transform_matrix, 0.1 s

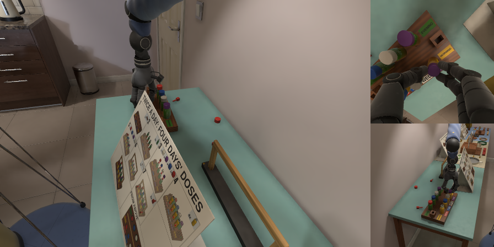R 634 -67 107, 0 0 -100, -91 -42 0, 18, tips 0 -20 176, 15 22 178, -15 19 177. Camera 337 -680 543, 51 59 -62, 79 -62 6
matrix: 0.422 -0.907 -0.004 0.634 -0.907 -0.422 0.002 -0.067 -0.003 0.003 -1.000 0.107; gripper: 0.018; thumb: 0.000 -0.020 0.176; index: 0.015 0.022 0.178; middle: -0.015 0.019 0.177

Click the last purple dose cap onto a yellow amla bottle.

matrix: 0.422 -0.907 -0.005 0.633 -0.907 -0.422 0.002 -0.067 -0.004 0.003 -1.000 0.107; gripper: 0.003; thumb: 0.000 -0.003 0.169; index: 0.015 0.005 0.172; middle: -0.015 0.006 0.173
